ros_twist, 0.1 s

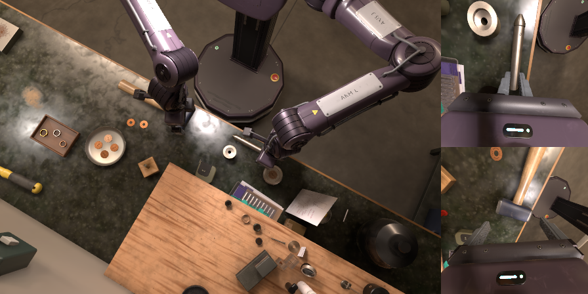R 502 29 87, -9 2 -100, -90 -43 7, 110. L 475 297 13, 0 -12 -99, -100 0 0, 18. Camera 682 252 949, -16 -9 -98, -48 87 0

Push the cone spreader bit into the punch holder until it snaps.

right_twist: {linear: {x: -0.009, y: -0.043, z: -0.015}, angular: {x: -0.43, y: -0.30, z: -1.14}}
right_gripper: {position: 0.110}
left_twist: {linear: {x: 0.000, y: 0.000, z: 0.000}, angular: {x: 0.00, y: 0.00, z: 0.00}}
left_gripper: {position: 0.000}
